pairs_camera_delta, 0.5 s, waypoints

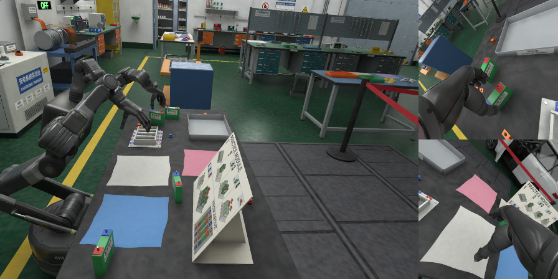R -335 -55 1217, -8 90 44, 100 4 9, 96, tips 15 -12 123, 21 106 124, 4 106 125, -13 107 122, -28 104 102. L -328 -214 1721, -7 90 43, -65 29 -70, 68, tips 15 -5 124, 21 -90 126, 4 -88 125, -12 -88 121, -28 -90 109. Base. Camera 1513, 8 -90 -44

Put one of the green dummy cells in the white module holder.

R: position x=+0 y=+0 z=+0 | L: position x=-8 y=+0 z=+10 rotation rx=+1.5 ry=-19.0 rz=-9.3 grip=-12 thumb thumb_x=+0 thumb_y=-6 thumb_z=+0 index index_x=+0 index_y=+8 index_z=+0 middle middle_x=-1 middle_y=+5 middle_z=+0 ring ring_x=+0 ring_y=+4 ring_z=+0 little little_x=+0 little_y=+5 little_z=+1
